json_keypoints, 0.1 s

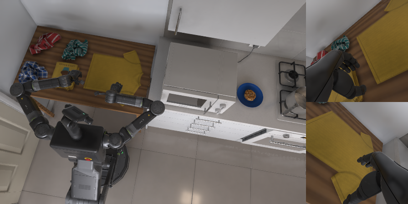R 428 -134 921, -1 0 -100, 100 -1 -1, 96, tips 15 -12 123, 21 106 124, 4 106 125, -13 107 122, -28 104 102. L 493 147 922, 0 0 -100, -100 0 0, 47, tips 15 -16 124, 21 -77 125, 4 -77 125, -12 -78 122, -27 -80 109. Base. Camera -152 -411 2441, 34 -1 -94, 12 -99 5
{"right": {"points": [428.4, -133.9, 1041.5, 369.7, -133.5, 921.8, 485.7, -134.1, 921.1], "thumb": [14.9, -12.0, 123.1], "index": [21.1, 105.6, 124.2], "middle": [4.0, 106.3, 125.3], "ring": [-12.5, 106.7, 121.6], "little": [-28.2, 104.4, 102.2]}, "left": {"points": [493.6, 147.2, 1042.1, 459.8, 147.3, 922.3, 526.3, 147.3, 922.0], "thumb": [14.6, -15.8, 124.3], "index": [21.0, -77.4, 125.2], "middle": [4.1, -77.1, 124.8], "ring": [-12.4, -78.2, 121.7], "little": [-27.4, -80.5, 109.2]}, "base": [0.0, 0.0, 0.000]}

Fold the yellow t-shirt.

{"right": {"points": [427.4, -133.6, 1041.9, 368.9, -133.2, 922.1, 484.9, -133.8, 921.6]}, "left": {"points": [492.4, 147.6, 1042.6, 458.8, 147.6, 922.6, 525.6, 147.7, 922.5], "thumb": [14.8, -15.4, 124.4], "index": [20.9, -78.1, 125.1], "middle": [4.1, -77.3, 124.8], "ring": [-12.4, -78.0, 121.6], "little": [-27.1, -80.3, 109.0]}, "base": [9.4, 2.9, -0.040]}
